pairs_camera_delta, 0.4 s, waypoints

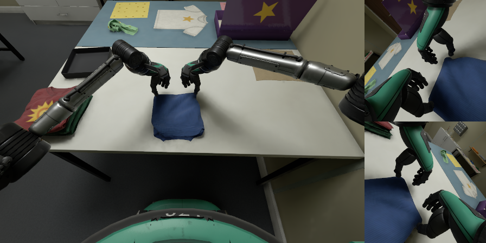R 35 -136 626, 4 59 81, -61 -63 49, 42, tips 15 18 125, 21 75 125, 4 75 125, -12 76 122, -28 78 109. L -86 -130 621, -4 59 81, -53 67 -51, 42, tips 15 -18 124, 21 -75 125, 4 -75 125, -12 -75 122, -27 -78 109. Base. Head 0 51. Camera 1298, 0 -54 -84

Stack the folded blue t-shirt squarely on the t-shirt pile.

R: position x=+0 y=+22 z=+36 grip=-1 thumb thumb_x=+0 thumb_y=+0 thumb_z=+0 index index_x=+0 index_y=+1 index_z=+0 middle middle_x=+0 middle_y=+0 middle_z=+0 ring ring_x=+0 ring_y=+0 ring_z=+0 little little_x=+0 little_y=+0 little_z=+0 | L: position x=-1 y=+21 z=+36 grip=+1 thumb thumb_x=+0 thumb_y=+0 thumb_z=+0 index index_x=+0 index_y=-1 index_z=+0 middle middle_x=+0 middle_y=+0 middle_z=+0 little little_x=+0 little_y=+0 little_z=+0 | base forward=+0 left=+0 turn_left=+0.0
